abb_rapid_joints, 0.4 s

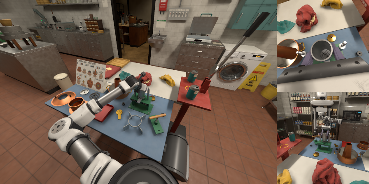R joints -70 81 81 116 116 62 -31, 823 52 219, 68 -21 -71, -30 -96 -1, 55. Torso joints 595. Base. Head 7 41. Camera 254 10 675, 75 9 -66, 12 -99 0
MoveAbsJ [-69.6,81.3,81.2,115.7,116.4,62.0,-31.0], vmax, fine, tool0;
g_MoveTo 54.8;
Set_torso [595.5];
Set_base [0.0,0.0,0.0];
Set_head [7.0,41.0];

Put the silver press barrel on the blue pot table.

MoveAbsJ [-75.7,81.2,80.3,127.1,117.7,65.9,-37.5], vmax, fine, tool0;
g_MoveTo 43.6;
